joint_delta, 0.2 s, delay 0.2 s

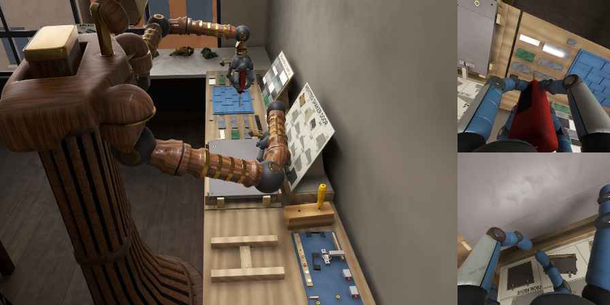R joints 7 65 -79 84 63 -97 61, 654 141 107, 1 1 -100, 98 21 1, 17, tips 0 -18 163, 146 0 157, 0 18 163, -146 0 158. L joints 79 102 -99 89 102 -82 -26, 619 644 281, -2 -1 -100, -83 56 1, 35, tips 0 29 177, 30 -3 177, 2 -26 176, -25 -2 176. Torso joints 401. Base. Camera 181 -1121 1097, 17 80 -57, 98 -21 -1

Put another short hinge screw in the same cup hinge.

R631478471602498479457501t500500500i500500500m500501500r500500500 L500500500500500499500485t498476486i466498479m501534478r536500475 B500500500
